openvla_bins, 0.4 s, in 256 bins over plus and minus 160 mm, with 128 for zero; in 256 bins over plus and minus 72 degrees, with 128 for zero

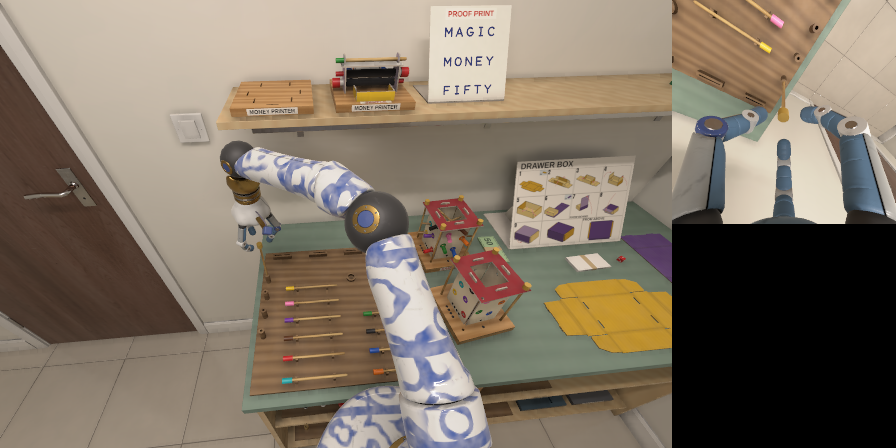R -211 38 772, -6 68 73, -99 4 -11, 44, tips 0 -30 147, 26 15 147, -26 15 146. Base. Head -2 43. Camera 1563, 0 -73 -68

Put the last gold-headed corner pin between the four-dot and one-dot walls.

129 138 137 128 128 128 55 128 132 127 124 126 127 132 126 127 128 128 128 128 128
